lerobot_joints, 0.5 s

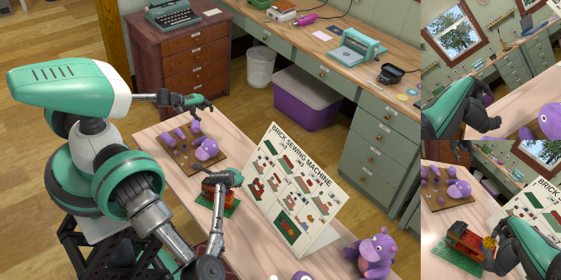R joints 14 60 -32 130 44 -56 30, 388 -130 109, -2 13 -99, 90 43 4, 15, tips 17 26 107, 17 67 108, 6 45 63, -10 42 56, -22 41 51. L joints 27 59 -39 112 22 -40 52, 548 239 141, 38 -17 -91, -91 8 -40, 32, tips 15 -14 124, 15 -80 125, 6 -44 74, -10 -40 66, -21 -39 59. Torso joints 306. Base. Camera -188 -869 1254, 41 60 -69, 82 -57 -1
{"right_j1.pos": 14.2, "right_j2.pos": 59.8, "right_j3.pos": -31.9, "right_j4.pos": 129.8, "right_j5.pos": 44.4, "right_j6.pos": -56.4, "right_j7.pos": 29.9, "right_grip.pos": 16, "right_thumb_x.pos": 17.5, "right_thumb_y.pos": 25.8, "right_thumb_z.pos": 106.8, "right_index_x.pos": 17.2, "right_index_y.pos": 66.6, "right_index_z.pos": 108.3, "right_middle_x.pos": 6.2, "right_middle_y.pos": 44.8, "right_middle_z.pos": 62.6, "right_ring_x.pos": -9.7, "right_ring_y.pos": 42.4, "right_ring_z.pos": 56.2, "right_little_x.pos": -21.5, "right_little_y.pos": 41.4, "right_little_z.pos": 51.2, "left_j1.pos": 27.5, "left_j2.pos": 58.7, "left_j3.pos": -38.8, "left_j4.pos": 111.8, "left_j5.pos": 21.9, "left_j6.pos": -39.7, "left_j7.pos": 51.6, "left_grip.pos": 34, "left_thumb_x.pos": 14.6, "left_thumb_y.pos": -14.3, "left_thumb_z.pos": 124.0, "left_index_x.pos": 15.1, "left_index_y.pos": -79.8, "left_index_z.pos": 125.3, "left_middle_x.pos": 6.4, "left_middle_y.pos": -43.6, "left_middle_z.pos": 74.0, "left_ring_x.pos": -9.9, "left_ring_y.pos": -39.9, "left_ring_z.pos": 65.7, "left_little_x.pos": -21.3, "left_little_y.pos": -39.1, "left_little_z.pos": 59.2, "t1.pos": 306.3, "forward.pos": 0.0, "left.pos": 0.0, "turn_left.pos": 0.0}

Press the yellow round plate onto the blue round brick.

{"right_j1.pos": 14.2, "right_j2.pos": 59.8, "right_j3.pos": -31.9, "right_j4.pos": 129.9, "right_j5.pos": 44.3, "right_j6.pos": -56.4, "right_j7.pos": 29.9, "right_grip.pos": 27, "right_thumb_x.pos": 15.9, "right_thumb_y.pos": 17.3, "right_thumb_z.pos": 106.8, "right_index_x.pos": 16.2, "right_index_y.pos": 76.0, "right_index_z.pos": 107.3, "right_middle_x.pos": 6.2, "right_middle_y.pos": 43.3, "right_middle_z.pos": 68.6, "right_ring_x.pos": -9.7, "right_ring_y.pos": 40.4, "right_ring_z.pos": 60.7, "right_little_x.pos": -21.5, "right_little_y.pos": 39.4, "right_little_z.pos": 54.7, "left_j1.pos": 27.4, "left_j2.pos": 58.6, "left_j3.pos": -38.8, "left_j4.pos": 111.8, "left_j5.pos": 21.8, "left_j6.pos": -39.7, "left_j7.pos": 51.7, "left_grip.pos": 34, "left_thumb_x.pos": 14.6, "left_thumb_y.pos": -14.5, "left_thumb_z.pos": 124.0, "left_index_x.pos": 15.1, "left_index_y.pos": -79.6, "left_index_z.pos": 125.3, "left_middle_x.pos": 6.4, "left_middle_y.pos": -43.7, "left_middle_z.pos": 73.8, "left_ring_x.pos": -10.1, "left_ring_y.pos": -40.6, "left_ring_z.pos": 65.0, "left_little_x.pos": -20.8, "left_little_y.pos": -38.6, "left_little_z.pos": 59.8, "t1.pos": 306.3, "forward.pos": 0.0, "left.pos": 0.0, "turn_left.pos": 0.0}
